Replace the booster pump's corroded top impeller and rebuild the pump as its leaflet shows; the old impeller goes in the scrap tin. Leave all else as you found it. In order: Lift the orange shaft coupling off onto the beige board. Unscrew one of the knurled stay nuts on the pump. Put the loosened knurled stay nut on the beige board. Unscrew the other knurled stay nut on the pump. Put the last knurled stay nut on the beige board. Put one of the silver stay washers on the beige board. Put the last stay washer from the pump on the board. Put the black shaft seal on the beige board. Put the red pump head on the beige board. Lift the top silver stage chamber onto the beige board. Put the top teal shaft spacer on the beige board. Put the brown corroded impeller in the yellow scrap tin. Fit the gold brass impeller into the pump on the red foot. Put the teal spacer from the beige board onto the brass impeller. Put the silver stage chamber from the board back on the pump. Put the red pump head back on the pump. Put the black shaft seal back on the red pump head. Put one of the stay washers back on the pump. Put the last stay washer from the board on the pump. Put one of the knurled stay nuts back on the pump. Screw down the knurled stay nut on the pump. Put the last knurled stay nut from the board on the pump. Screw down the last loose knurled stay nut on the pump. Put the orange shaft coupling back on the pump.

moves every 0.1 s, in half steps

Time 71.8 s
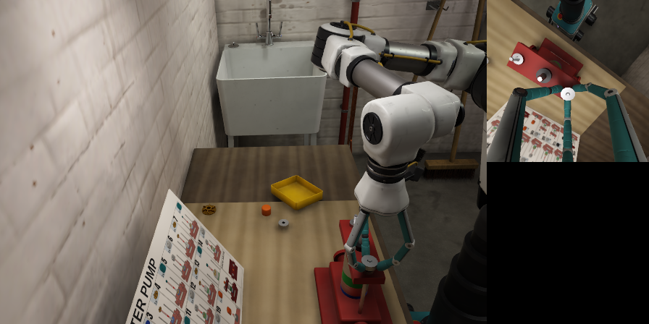C533 R549638378500600499515499401024t500482699i516508699m484509699e548566470

R503496496500354502500i484492495
R503496496500354502500m515492495
R503498496500352502500t500509497i486493495m514493495
R503498496502352500500t500511496i485492494m516492494e497522495
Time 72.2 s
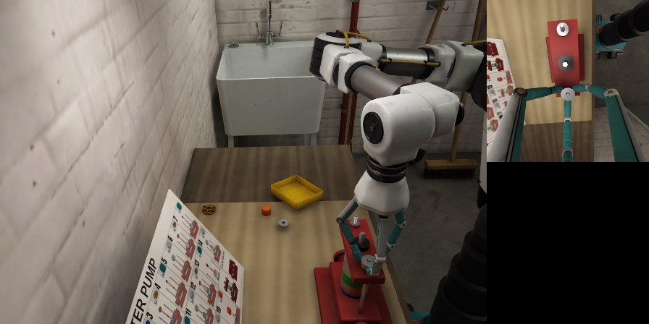C533 R549638378500600499586499450023t500482699i516508699m484509699e547571470

R503498496502354500500
R503496496500354500500i485492495
R503496496500354500500t500507498i490495497m511495496
R503496496500352502500t500508498i488494496m513494496e498518502
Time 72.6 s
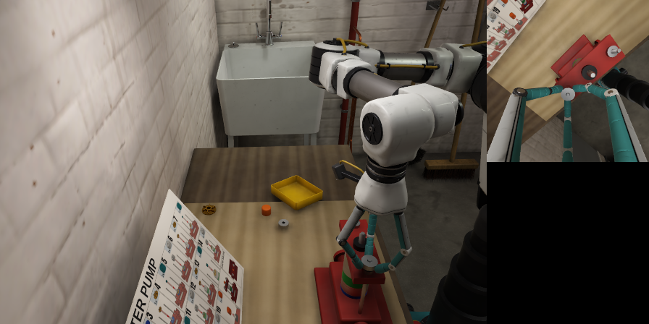C533 R549638378501600500594499535024t500482698i516509699m484509699e546575469

R503498496500352502500t500507498i490495496m512495496
R503496496500354500500
R502498498500358500500
R502498498500380500500i490495497
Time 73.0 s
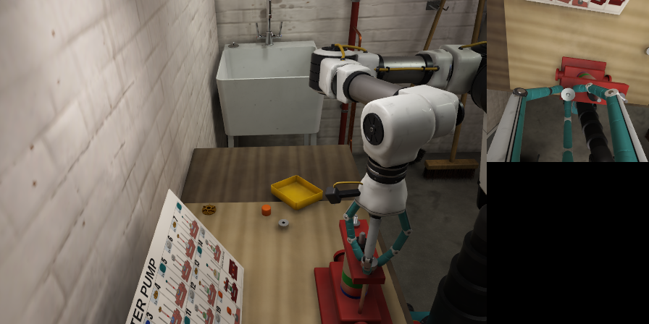C533 R549638378500600500533500595024t500482698i516509699m484509699e546578469

R504498499500410500500
R502496498500448500500
hold
hold
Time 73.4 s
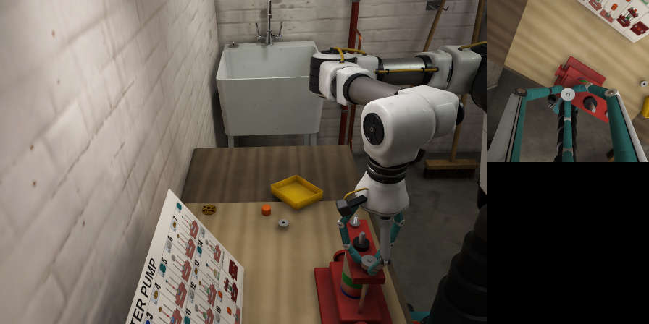C533 R549638378500600500502500600024t500482698i516509699m484509699e546580469

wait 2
Rt500503499i495497499m506497498
R502498498500504500500t500499500i500500501m500499500
R502498500500510500500i501500500m499500500e500494502
R504498501500524500500t500499500i501501500m499501500e500492502
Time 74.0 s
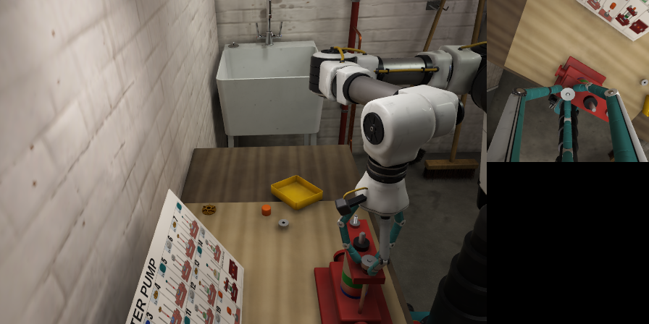C533 R549637378500600500506500600027t500480699i517509700m482510700e546580469

R504498501500554500500t500498500i502501499m498501500
R504498499500586500500t500497500i502502500m498502500
R502498498500614500500t500498500
R502500498500628500500i502502500m498501500e502484502
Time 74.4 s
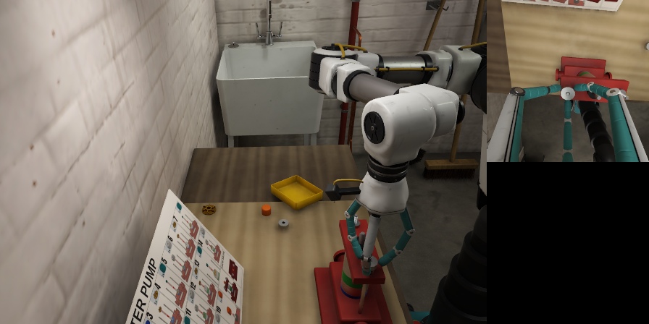C533 R549637378500600500555500583032t500477699i519511700m480511700e546578469

R500500500500636500500t500499501
R502498500500640500500
R502498498502640500500m500501500e502480500
R502498498502640500500t500499500
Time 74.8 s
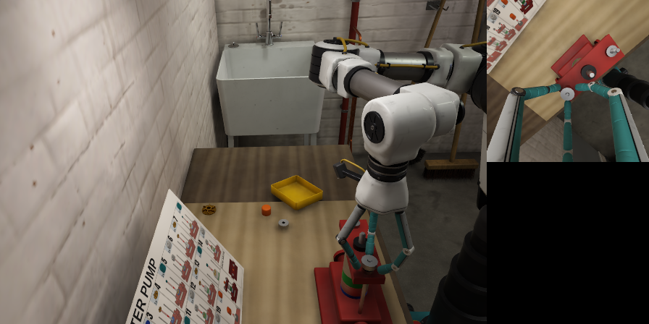C533 R549637379500600500599500514035t500476700i521512699m479512700e546575470

R502498498500640500500
R502496498500640500500e505474505
R502498498500640500500
R503498496500640500500
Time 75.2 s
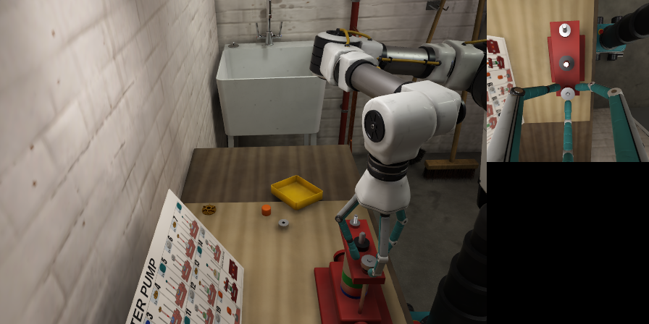C533 R549637379500600500575500434036t500475700i521512699m479512700e547570470

R502502498500642500500e504478501
R500500498500642500500
R500498500500640500500e506472501
R502496498500640500500
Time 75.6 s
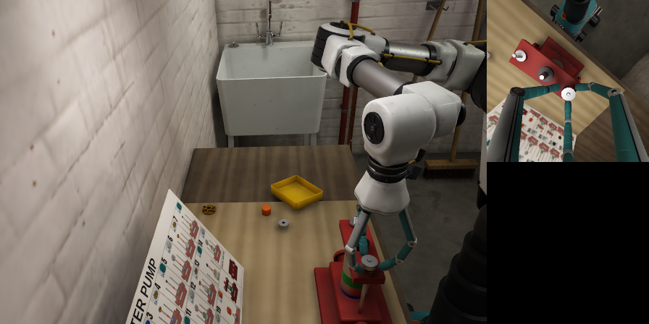C533 R549637379500600500500500400036t500475700i521512699m479512700e548566470

R503498496500640500500e508468499
R502500498500640500500
R502500498500640500500
R502498498500640500500e511466498
